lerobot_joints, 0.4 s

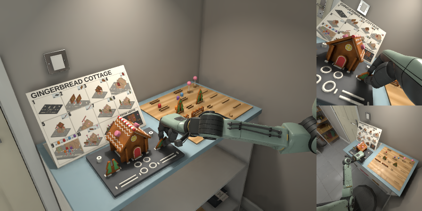R joints -66 -3 106 -47 -66 64, 413 405 54, 35 18 -92, 92 14 38, 0, tips 20 46 149, 22 67 150, 9 53 80, -13 50 71. Torso joints 729. Camera -253 689 631, 80 -32 -50, -39 -92 -4
{"j1.pos": -66.2, "j2.pos": -2.9, "j3.pos": 106.2, "j4.pos": -47.1, "j5.pos": -65.7, "j6.pos": 63.6, "grip.pos": 0, "thumb_x.pos": 19.8, "thumb_y.pos": 46.5, "thumb_z.pos": 148.6, "index_x.pos": 21.8, "index_y.pos": 66.9, "index_z.pos": 149.9, "middle_x.pos": 8.6, "middle_y.pos": 52.9, "middle_z.pos": 79.8, "ring_x.pos": -13.4, "ring_y.pos": 50.0, "ring_z.pos": 71.2, "t1.pos": 728.5}

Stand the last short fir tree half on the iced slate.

{"j1.pos": -60.7, "j2.pos": 2.4, "j3.pos": 107.0, "j4.pos": -32.7, "j5.pos": -74.7, "j6.pos": 51.8, "grip.pos": 0, "thumb_x.pos": 20.7, "thumb_y.pos": 50.6, "thumb_z.pos": 147.4, "index_x.pos": 22.8, "index_y.pos": 60.9, "index_z.pos": 147.9, "middle_x.pos": 7.6, "middle_y.pos": 52.9, "middle_z.pos": 79.9, "ring_x.pos": -13.4, "ring_y.pos": 50.0, "ring_z.pos": 71.3, "t1.pos": 728.5}
